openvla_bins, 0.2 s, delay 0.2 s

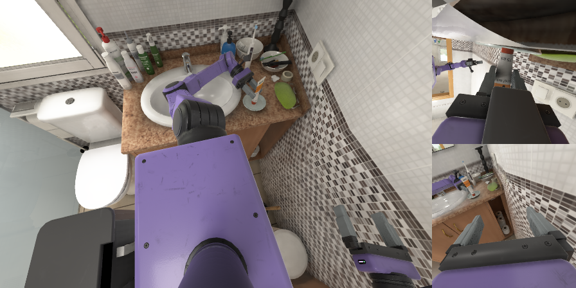R 386 190 388, 15 -73 66, 98 18 -3, 94. L 194 -247 699, 65 76 -6, 74 -61 27, 37. Camera 1446, 0 -43 -90

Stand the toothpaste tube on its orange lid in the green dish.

128 128 128 128 128 128 255 128 128 128 129 128 128 178
